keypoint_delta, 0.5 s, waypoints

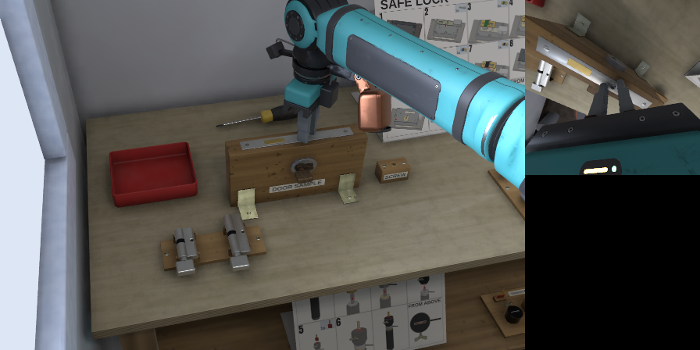R 94 656 828, 0 100 0, 51 0 86, 18. Base. Camera 800, 1 68 73, 100 -2 0

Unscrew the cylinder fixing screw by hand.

R500499500527501514474501486 B500500500
